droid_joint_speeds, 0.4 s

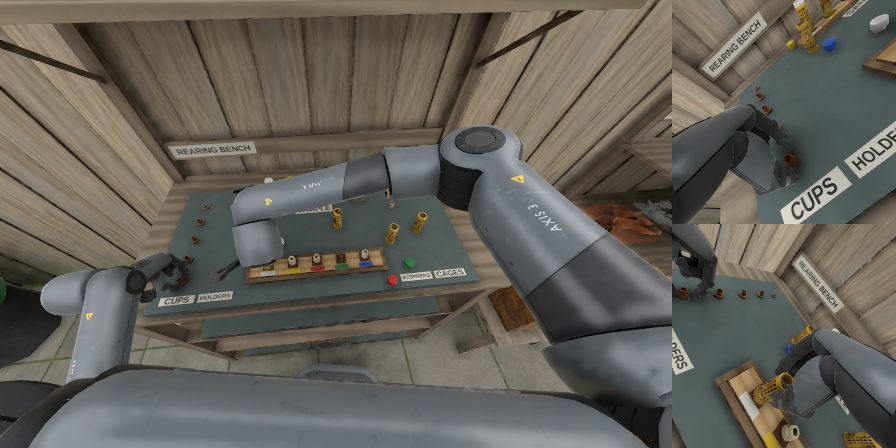R joints 90 13 -88 92 -131 63 -102, 406 215 102, 4 -2 -100, 83 55 2, 20, tips 16 28 124, 25 64 125, 6 64 125, -13 42 58. L joints -32 18 22 130 35 -68 -9, 348 453 37, 0 0 -100, -100 -8 0, 11, tips 17 -27 123, 25 -65 125, 6 -44 75, -13 -40 67. Torso joints 734. Base. Head 3 53. Camera 124 4 621, 60 3 -80, 5 -100 0

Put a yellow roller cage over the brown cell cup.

[0.05, 0.03, 0.04, 0.04, 0.06, 0.04, -0.01, 0.74, -0.001, -0.017, 0.002, 0.000, 0.014, 0.002, 0.000, 0.014, 0.002, 0.000, -0.004, 0.000, 0.00, 0.00, 0.00, 0.00, 0.00, 0.00, 0.00, 0.89, 0.000, 0.000, 0.000, 0.000, 0.000, 0.000, 0.000, 0.000, 0.000, 0.000, 0.000, 0.000, 0.000, 0.000, 0.000, 0.000, 0.00, 0.00]
